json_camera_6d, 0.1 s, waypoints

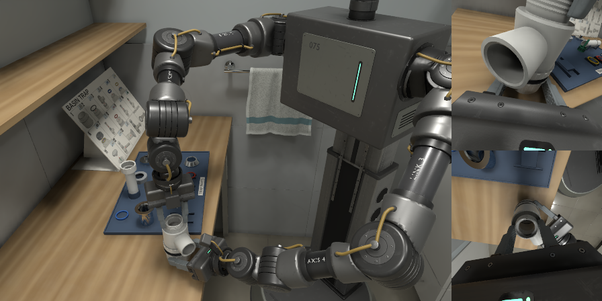R -132 176 827, 2 84 54, 95 -18 26, 46. L -120 275 884, -81 2 59, 51 -47 72, 65. Base. Camera 729, -2 -84 -54
{"right": {"position": [-0.132, 0.176, 0.827], "rotation": [-0.318, -0.508, 0.800, 0.948, -0.185, 0.260], "gripper": 0.046}, "left": {"position": [-0.120, 0.275, 0.884], "rotation": [-0.294, -0.881, -0.371, 0.513, -0.473, 0.716], "gripper": 0.065}, "base": [0.000, 0.000, 0.000]}

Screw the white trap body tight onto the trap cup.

{"right": {"position": [-0.132, 0.176, 0.827], "rotation": [0.392, -0.502, 0.771, 0.920, 0.201, -0.337], "gripper": 0.036}, "left": {"position": [-0.120, 0.274, 0.884], "rotation": [-0.302, -0.880, -0.367, 0.510, -0.474, 0.717], "gripper": 0.055}, "base": [0.000, 0.000, 0.000]}
